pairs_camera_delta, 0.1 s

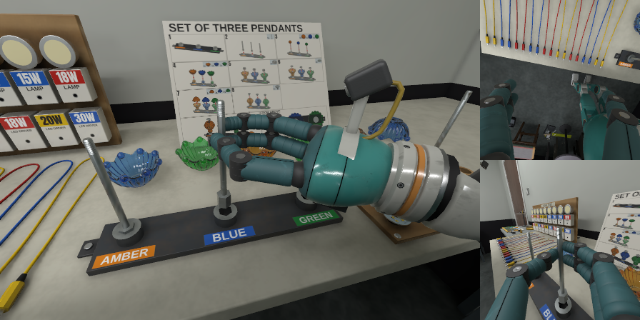R -14 -24 222, -89 -25 39, 46 -48 75, 3, tips 0 -10 145, 12 11 146, -12 11 147. L -424 -50 -16, 0 85 53, 93 -20 31, 126, tips 0 75 145, 12 -74 147, -12 -74 147. Base. Head -18 32. Camera 241, 0 -85 -53

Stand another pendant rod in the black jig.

R: position x=-1 y=+6 z=+4 rotation rx=-0.6 ry=+5.2 rz=+2.1 grip=-3 thumb thumb_x=+0 thumb_y=+11 thumb_z=-5 index index_x=+0 index_y=-8 index_z=-3 middle middle_x=+0 middle_y=-8 middle_z=-4 | L: position x=+0 y=+0 z=+0 | base forward=+0 left=+0 turn_left=+0.0
